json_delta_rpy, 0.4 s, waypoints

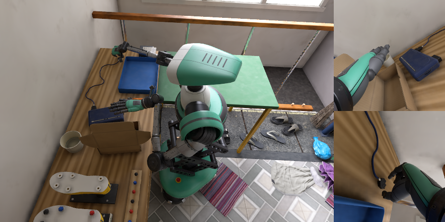R 516 -763 33, -16 -52 -84, 96 -28 -1, 26, tips 15 18 124, 15 75 126, 6 44 74, -10 40 66, -22 39 59. L 415 -50 167, 44 -1 -90, -90 2 -44, 29, tips 56 -104 74, 27 -143 97, 5 -153 102, -18 -145 97, -40 -122 85. Base. Camera 282 667 1094, -9 -61 -79, -99 10 3

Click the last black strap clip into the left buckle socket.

{"right": {"position": {"x": 1.5, "y": -3.2, "z": -20.3}, "rotation": {"roll": 1.4, "pitch": -0.5, "yaw": -1.2}, "thumb": {"thumb_x": 0.1, "thumb_y": 0.1, "thumb_z": 0.0}, "middle": {"middle_x": 0.0, "middle_y": 0.1, "middle_z": 0.0}, "little": {"little_x": 0.2, "little_y": 0.0, "little_z": -0.3}}, "left": {"position": {"x": -0.1, "y": -0.1, "z": -0.2}, "thumb": {"thumb_x": 0.5, "thumb_y": 0.2, "thumb_z": 0.0}, "index": {"index_x": -0.1, "index_y": 0.0, "index_z": -0.1}, "middle": {"middle_x": -0.1, "middle_y": 0.1, "middle_z": 0.8}, "ring": {"ring_x": 0.1, "ring_y": 0.5, "ring_z": 0.2}, "little": {"little_x": 0.1, "little_y": 0.7, "little_z": 0.8}}}
